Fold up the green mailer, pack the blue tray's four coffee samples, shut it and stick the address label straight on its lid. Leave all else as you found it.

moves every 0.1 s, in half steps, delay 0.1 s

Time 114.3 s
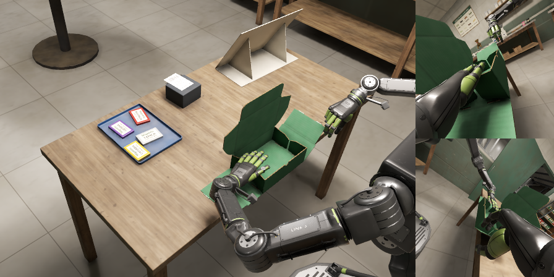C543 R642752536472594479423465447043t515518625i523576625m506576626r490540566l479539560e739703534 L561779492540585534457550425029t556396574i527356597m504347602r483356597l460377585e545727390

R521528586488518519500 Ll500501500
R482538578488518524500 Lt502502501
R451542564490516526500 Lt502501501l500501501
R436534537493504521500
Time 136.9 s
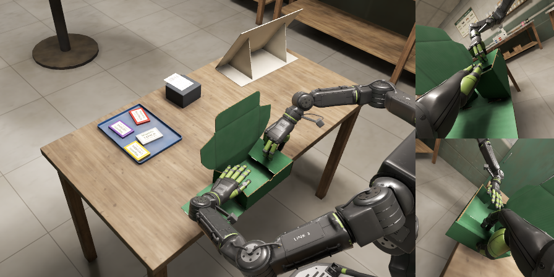C543 R581762513489599491426486435037t515523624i524574625m506574624r490540562l479539557e675713544 L544779474539585535457551425027t550394574i527356597m504347602r483356597l459374581e545725380

R504508501507500492500 Lt499501502l499499497
R505508504507500492500t500501500 Lt501502502l500499497
R507510504506500494500 Ll500500497
R507510504504500495500 Lt501502502
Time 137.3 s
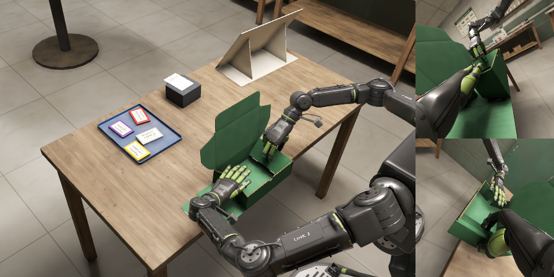C543 R582764514495600496425494434035t515524624i523574625m506574624r490541563l479539557e673711544 L544779474539585535457551425027t549394574i527356597m504347602r483356597l459372579e545725380

R507508504504500495500t501504500i500497500m500497501 Lt500501503l500500497
R507506504504500493500 Ll501504507
R508504502i500496499m500497500 Lt499501503
Rt500502499i500496499m500496499 Lt500502503l501505509
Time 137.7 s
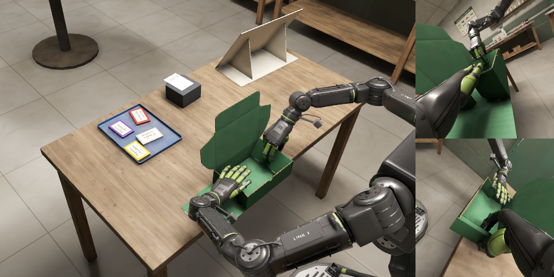C543 R582765515499600499425499434031t515527624i523573625m506573625r490541563l479539557e672710544 L544780474540585534457550425028t552394574i527356597m504347602r483356597l459373577e545725380

Rt500502499i500495499 Lt499502503l501503504
Ri500496500m500496500 Lt502503503
Rt500501500 Lt501502502l500501501
Lt500501502
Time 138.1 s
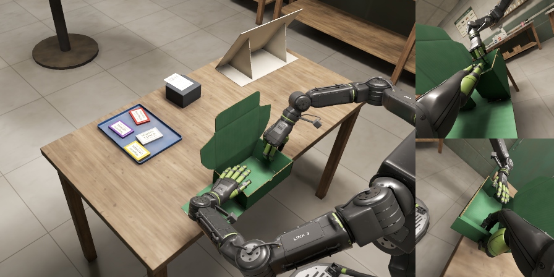C543 R583765515500600500425500434027t516530623i524571625m506571625r490541563l479539557e672710544 L544779474540585534457550425028t551395575i527356597m504347602r483356597l461377585e545725380

R502498501500500500500t500501500i500497499 L502498501500500500500
Rt500502500i500496499m500497499 Lt499501502
Lt500501501
Rt500503500m500497500
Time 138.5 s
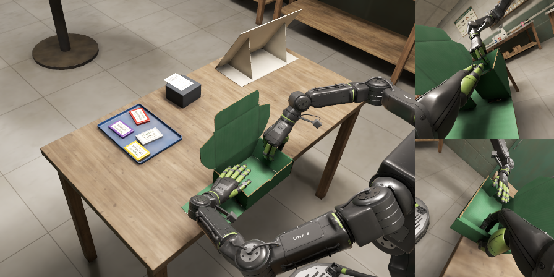C543 R583765515500600500425500434024t516530623i524569625m506569625r490541563l479539557e672710544 L544779474540585534457550425029t551396576i527356597m504347602r483356597l460377585e545724380

Rt500505499i499497500m500497500l500501500 Lt499500500
R504500499t500506499i499496500m500496499l500501499 L506506495t499499500
R504502499t500507498i499495499m500495498r500500499 L509516492t499499500
R503504499t501508498i500494499m500494499 L509522490497500501500t499499500l499500500
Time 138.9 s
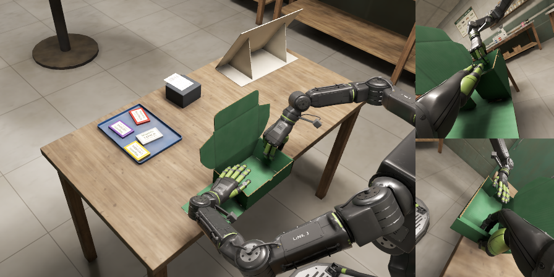C543 R583765515500600500425500434023t516531623i523568625m506568625r490541563l479540557e672710544 L544779474540585534457550425029t550396576i527356597m504347602r483356597l460377585e545725380

R503502499t501509498i500494499m500494499 Lt501501500
Rt501509498i500494499l500500499
Rt502511497i499494499m500494498r500500499 Ll500501501
Rt502512497i499493499m500494498 L506520494t503502502
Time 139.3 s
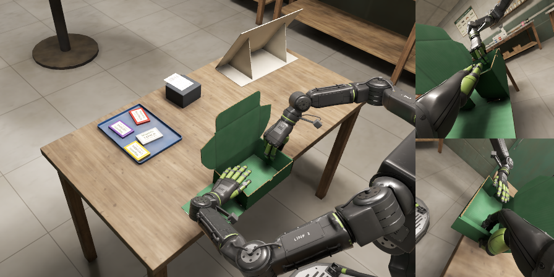C543 R583766515500600500425500434016t515534623i524564625m506565625r490541562l479540556e672710544 L544779473539585534457550425027t548393573i527356597m504347602r483356597l459377585e545725379

Rt502513496i499493498m500494498 Lt503502502
Rt502514495i499493498m500494498r499501499 Ll501501501
Rt502515495i499493498m500494498l500500499 Lt502502503
Rt502516494 Lt502502503
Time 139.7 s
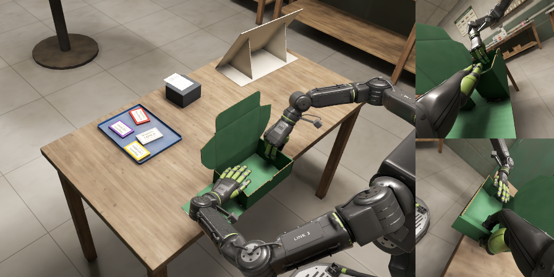C543 R583766516500600500425500434009t515537622i523560624m506561624r490541561l479540555e672710544 L544780474539585534457550425027t548394573i527356597m504347602r483356597l460377585e545725379

Rt502517494i500494498m499495498r500500499 Ll500501501
Rt503518493i500494498m499494498 Ll500501502
Rt503518493i499493498l501501499
R497496495496498507500t503520492i499492498m500493498r500501499 Lt502502503l500501501
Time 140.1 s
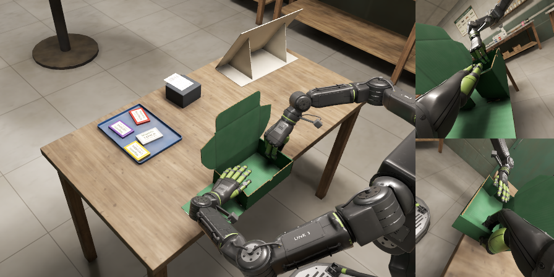C543 R584766516500600500425500434005t515539622i523558624m506558623r490541560l478540554e673710544 L544779474539585534457550424027t549394574i527356597m504347602r483356597l460378585e545725379

R499490496487498515500t503522491i498492497m500493497 Ll499500500
R501488498481500521500t504523490i499491497m500492497 Lt503503502
R501490498478500524500t504524489i498491496m500492496r500500499l500500499 Lt504503502l500500501
R501492498478500524500i498490496m500491496
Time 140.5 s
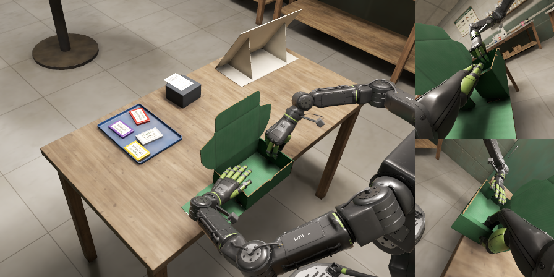C543 R584765516494600494425491434004t515539622i523558624m506558624r490542559l479541553e677713544 L544779473539585534457550425028t550394575i527356597m504347602r483356597l460377585e545725379

R503494499478500524500t504524489i498488495m499489495r500500499 Ll501503503
R502496501480500523500m499488494 Ll500504504
R502498501481500519500t504525488i498486494m499487493 Ll500501500
R500496500487500515500 Ll499499498
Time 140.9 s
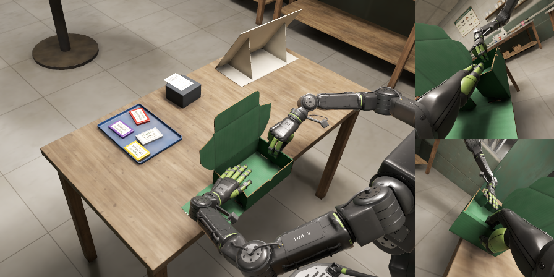C543 R584764516475594477430466438003t516541622i523559625m506559625r490542558l478541552e685722542 L544779474539586535457550425029t551395575i527356597m504347602r483356597l461379588e545725379

R498496499493500508500t504525487i497484493m499485492r500501499l500501499 Lt502502501l499498496
Ll499498496
Rt504527486i498483492m499484491r500501499 Lt501501501l499498496
Ll499499496
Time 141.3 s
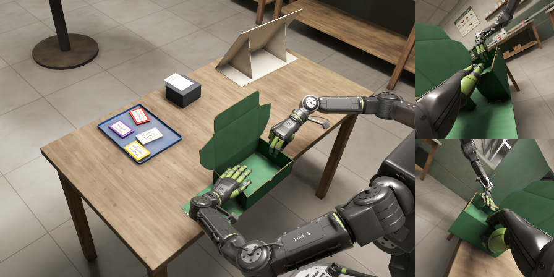C543 R584764516469591472432459440003t516542621i523560625m506560625r490543557l478542552e686725541 L544779474538586535457550425029t550395575i527356597m504347602r483356597l461379587e545725379

Lt503501501
Lt501501501l499501499
Lt500501502l499498496
Ll499499499
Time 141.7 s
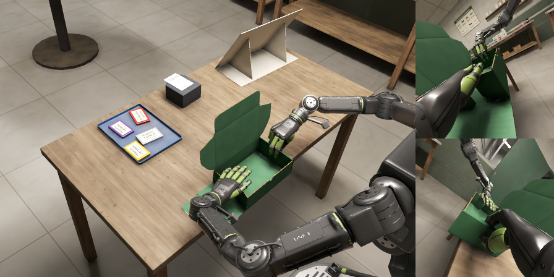C543 R584764516469591472432459440003t516542621i525559625m507560625r490543557l478542552e686725541 L544779473539585534457550425028t551394573i527356597m504347602r483356597l460378584e545725379

R497496495503500497500
R496496492512500487500e481468513 Lt501502503l500501502
R492496491520500477500t504527486i496483492m498483490r500500499l500500499
R491498489524500472500 Ll500501502
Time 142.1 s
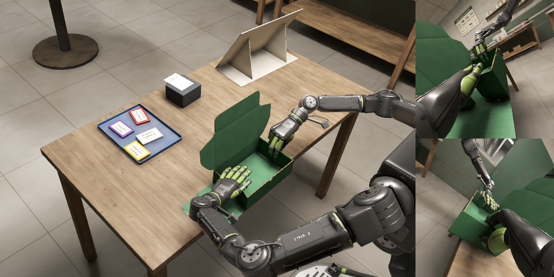C543 R584764516474594477430465438003t516542621i525559625m507560625r490543557l478542551e685722542 L544779473540585534457550424027t550394573i527356597m504347602r483356597l459376583e545725379

R493498489526498470500
R493498489526500470500t506529485i496485494m502485492
R494498494522500477500 Ll500501501
R495498494512500489500 Lt501502503l500499500
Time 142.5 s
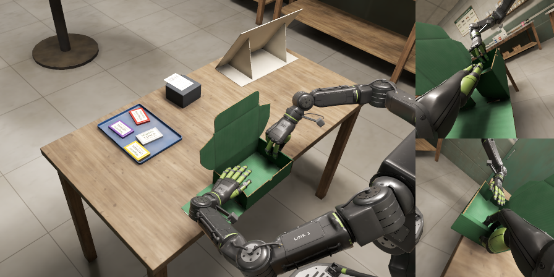C543 R584764516492599492426489434003t515540622i524557624m502558624r490543556l478542551e675712544 L544779473540585534457550424027t550394574i527356597m504347602r483356597l460377584e545725379

Rt506531483m502487493 Ll500499500
R499498497 Ll500501501
Ll500502502
Ll501502502
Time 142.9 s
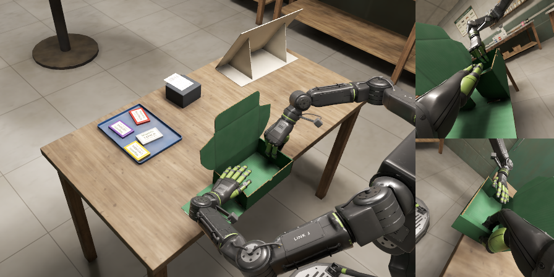C543 R583765516499600500425499434003t516539623i523557624m506557624r490543556l478542551e672710544 L544779473539585534457550425028t550394574i527356597m504347602r483356597l460376584e545725379

R501502498494500506500t503525487i498489495m499490495 Ll501502502
R504508499481500519500t503520491i498492497m499493497
R504514499478500523500t502517493i499494498m499495498 Ll500502502
R503514499487500515500t502515494i499495498m500496498 Ll500502502
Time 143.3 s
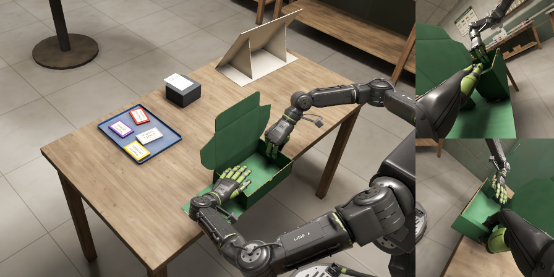C543 R583766516493600494425491434004t516538623i523557624m506557624r490543556l478542551e676713544 L544779473540585534457550425028t549394574i527356597m504347602r483356597l461378586e545725379

R501520498t502513495i499495498m500496498
R499526496t502511496i499495498m500496498
R499528496t501511496
Rt501510497i500496499 Ll500500501
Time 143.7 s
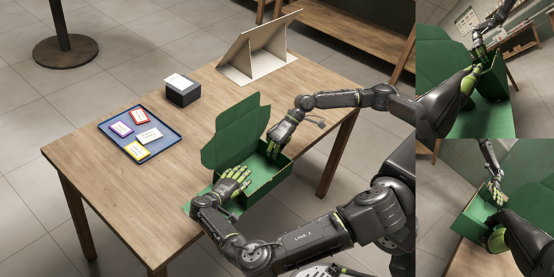C543 R583766516485598488427481435004t516539622i523558624m506558624r490543556l478542551e679717543 L545779473539585534457550424028t549394574i527356597m504347602r483356597l461380587e545725380

hold
R501528496m500497499 Ll499500500
Rt501510497i499497499 Ll499499499
Ll499498498
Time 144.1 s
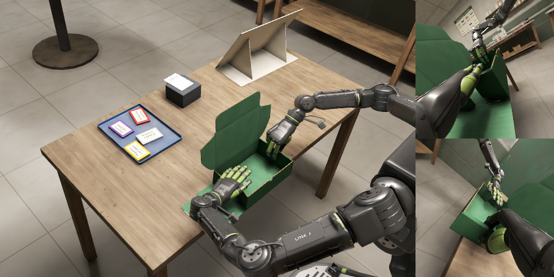C543 R583766516485598489427481435005t516538623i524557624m506558624r490543555l478542550e679717543 L545779473539586534457550425028t549394575i527356597m504347602r483356597l460379587e545725380

hold
Lt502501501
Rt501518493i499493497m500494497l501500501
Rt503529486i498487495m499488494r500499501 Ll501501501
Rt504532484i498486494m499487493r500500501 Lt502502502
Ll501501501
R499526496500500492500i497486494
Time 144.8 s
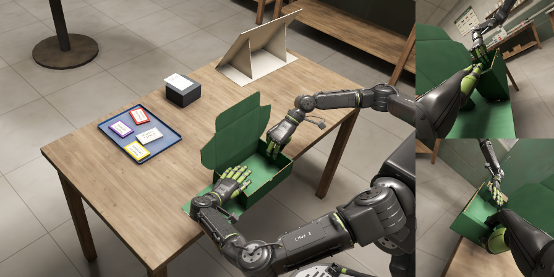C543 R583766516485598489427481435004t516538622i523556624m505557623r490543555l478542551e679717543 L545779473539586534457550425027t549394574i527356597m504347602r483356597l460377584e545725380

R497524495507500485500t504532483m500487493e479486500 Ll500501501
R497524495513500479500
R496522492515500478500
R497520495512502481500
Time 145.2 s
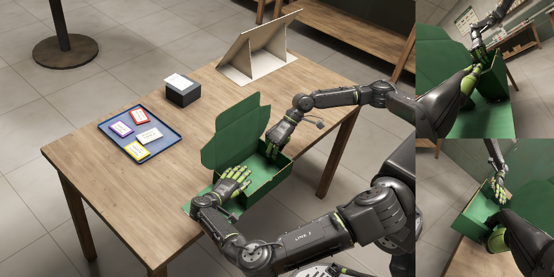C543 R583766516493600496425492434003t516539622i522556624m506557623r490543556l478542551e676713544 L545779473539586534457550424027t549394574i527356597m504347602r483356597l460377585e545725380

hold
hold
hold
R499510496t503526488i499489496m500490496 Ll500500501
R499502496t501511496i500496498m500496498
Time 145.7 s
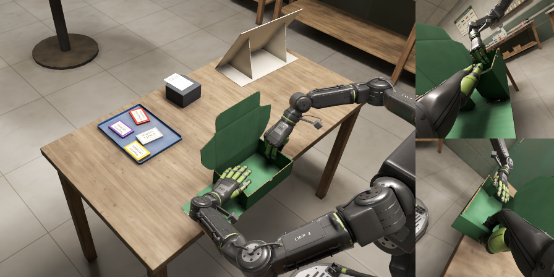C543 R583766516499600500425499434003t516538623i522556624m506556622r490543556l478542551e672710544 L545779473539586534457550424027t549394574i527356597m504347602r483356597l460377585e545725380

R497496495t500499500i500501500m500501500
R497484495t500498500i500503500m499503500 L502518492l500503503
R497458495t500497499i500505500m500505500 L498500487l500504504
R495436494t500491500i500511501m500511501r500500503l500499501 L492480479l499502502
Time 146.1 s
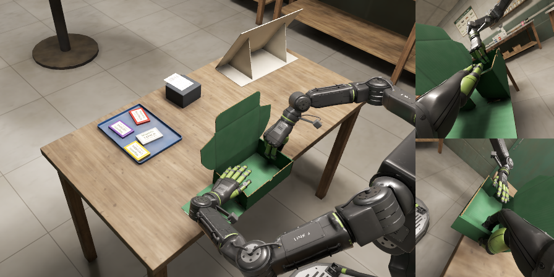C543 R583765515500600500425500434009t515534624i523558624m506558623r490543556l478542551e672710544 L544779473539586534457550425028t549394574i527356597m504347602r483356597l461377585e545725379

R492432491503508499500t500489501i500512501m500512502r500498506l501497503 L488462477500500500500t501501501l499499499
R488440484501518496500t500491501i500511501m500511502r500499504l500499503e484456503 L487448475504494501500
R477460472502532494500t500495500m500505501r500497504l500499506 L483434459506478506500t503500499l500499498
R468480463504546493500t500499500i500499500m501498500r500498504 L480424443508460509500t504500499
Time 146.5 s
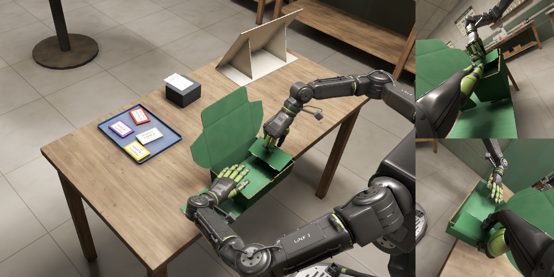C543 R580752513501600500421501439034t515523624i523572625m506572625r490542561l479540554e670702545 L541773469538586535458550424029t550396576i527356597m504347602r483356597l460378586e545720374

R466492460505554491500t500502500i500496500 L479418435510452509500t504500499
R471498466504552493500t500503500m500496500 L479424439510454509500
R483502480503534497500r500501502l501500501 L487450460506470506500t501500500e524442443
R494506494501514498500 L497474484503486503500e515476473
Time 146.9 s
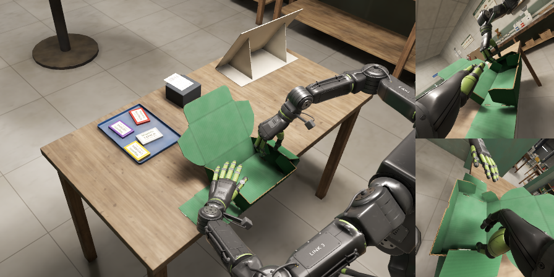C543 R573750505508600502405508471032t515523624i523570625m507570625r490540565l478539559e661695542 L535756456518585550480552417029t555396575i527356597m504347602r483356597l460377585e551703350

R500506500 L499488496502494501500t499500500e506486489
R500506500500502500500 L498488493502494501500t497499500e505486491
R501506496500502500500 L499488491502494501500e508490488
R502504494500502500500 L501488490502494501500t499499500e507492490
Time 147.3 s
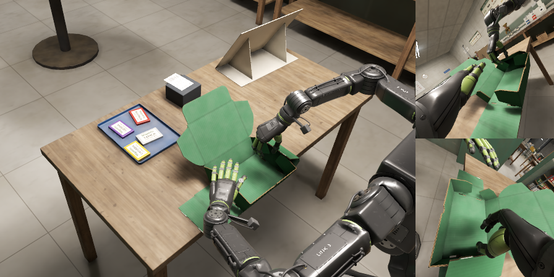C543 R572751505509600502403509478031t515524624i523570625m506569625r491541566l479539559e659696541 L533752454512584552486554417029t555396575i527356597m504347602r483356597l460377585e553698346

R501502496 L499488491501494503500t502501500e507492490
R501504498500502500500 L502488494501494503500e507496492
R499506497 L504488495501494503500t501500500e509504490
R499506497500502500500 L502488494502494501500t499499500e510504488
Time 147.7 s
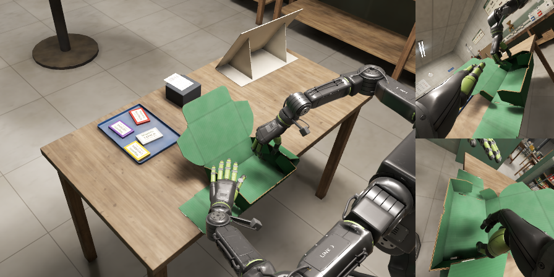C543 R572753504510600502403510479031t515524624i523570625m506569625r491541566l479539560e659696541 L532750452509584554490555417030t556396575i527356597m504347602r483356597l460377585e554696344

R501504498 L500488492502494501500t501500500e510502488
R501504496500502500500 L500486492501496503500
R501506496 L502488492501496503500
R501506498500502500500 L500486492501494503500t501500500
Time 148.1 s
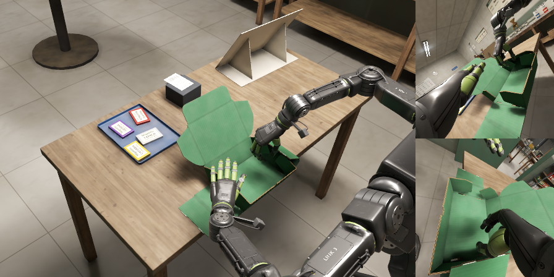C543 R571754503510600502402510480031t515524624i523570625m506569625r491541566l479539560e658697540 L532748450506583555493555417030t556396575i527356597m504347602r483356597l460377585e557697341

R501512498 L499486489501492503500t499500500
R503540499502502501500 Lt500500499e509502490
R502568501 Lt497499500
R502576501 Lt495498500
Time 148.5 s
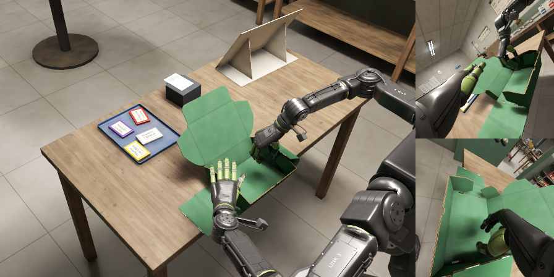C543 R571757502510599502402510482031t515524624i523570625m506569625r491541566l479539560e657699540 L531746448502583556496556417030t557397574i527356597m504347602r483356597l460377585e560700338

R503566499 Lt498499500
R503548499 Lt501500500
R503528499e495512494
R504514501
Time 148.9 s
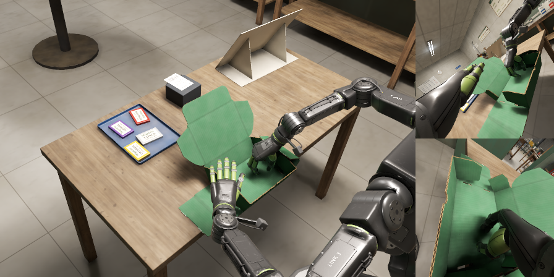C543 R571773503510599502402510482031t515524624i523570625m506569625r491541566l479539560e657707538 L531746449502583556496556417029t555396574i527356597m504347602r483356597l460377585e560699339

Lt501501500
hold
Ri501501501 Lt500500501
Ri501502501
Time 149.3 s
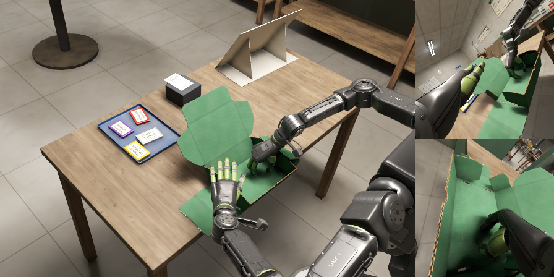C543 R570774502509600502402509482030t515524624i523568625m506569625r491541566l479539560e657708538 L531746448502583556496556417030t556396574i527356597m504347602r483356597l460377585e560699339

Lt512509505i499506506m500503503r500502503
Lt523535522i499514515m501515513r501529520l501510509
Ri501503501 Lt511565539i498529523m502529519r504578516l507547519
Lt474586544i498529520m502539518r507597477l516577497
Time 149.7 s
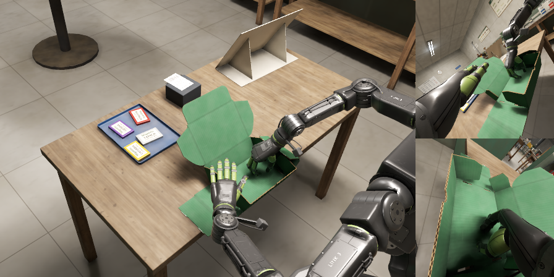C543 R570774503509600502402509482030t515524624i524568625m506569625r491541566l479539560e657708538 L531746448502583556496556417035t569407581i526363604m504352607r483363605l460380587e560699339

Lt445581528m501528511r506568449l516567468
Ri501504501 Lt452548511i499511505m500517504r503525459l519530458
Lt473527498l507505476
Lt489511497r500500494
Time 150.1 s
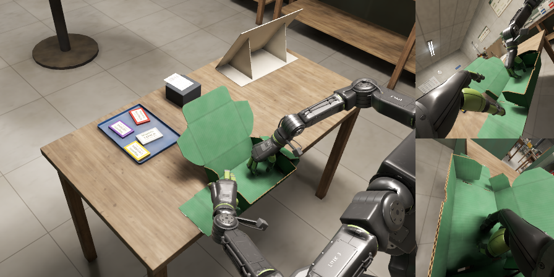C543 R570774503509600502402509482030t515524624i524568625m506569625r491541566l479539560e657708538 L531746448502583556496556417095t529501626i524392623m506390625r490460572l478460568e560699339

R506504500t500504500i500497501m500496500 L503496503t492506498l501500497
R506490500i500496500 L508490513509504499500t495502499
R506476500t500504500i500495500m500496500 L510484522515506498500l500500499
R504464501t500503500i500495499m500496500 L511482526517504499500
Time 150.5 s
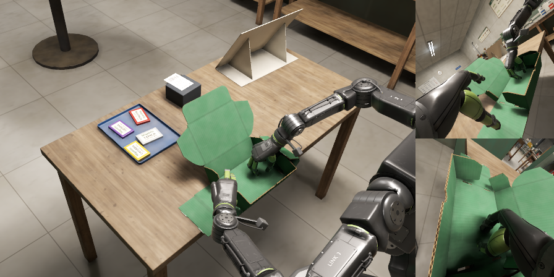C543 R571774503509600502402510482025t515527624i524566626m506566625r491541566l479539560e657707538 L532746450503581558495558419096t516513623i524394624m506393625r490460567l479461560e559699339

R503460499t500503500i500497500 L512482529517504499500
R503460499t500501500i499500500m501500500 L514482529520506498500e504562514
R503450497t500510498i499495499m500496499r500500498l500500499 L511488533516510497500e499566525
R504438495t500501500i500499500m500499500r499500500l500499500 L507498538510516495500e487562540
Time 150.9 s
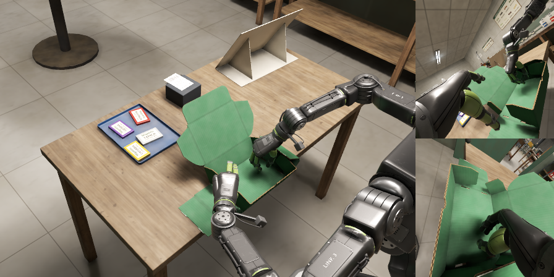C543 R571766503510600502402510482018t516530624i524562625m506563625r491541566l479539560e657703539 L534742457507573568493568427096t515513623i524394624m506393625r490460566l479461559e559707342

R507436485499502504500t501511497i499494498m499494498r499500498l500500499 L502504540502522492500e479556554
R515452467498508518500t499497501i500502501m500501501r500500501l500500501 L497512537487528489500e470548568
R522468448498514533500 L490520531472534489500e465542583
R529480427499518542500t499494502 L487526529466536489500e460532601
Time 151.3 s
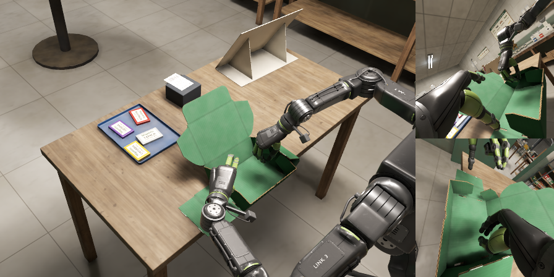C543 R572754499504600502401504485006t516538623i523558624m506559624r490540565l479539559e659698541 L535744465523572566486569429096t515512623i524394624m506393625r490460566l479461559e554719353

R532488412500520548500 L484534531464538489500
R534492404498520552500 L483538533464538489500
R532494403498520554500 L483536533466538489500
R527502408498520552500e489618442 L492520520477526495500
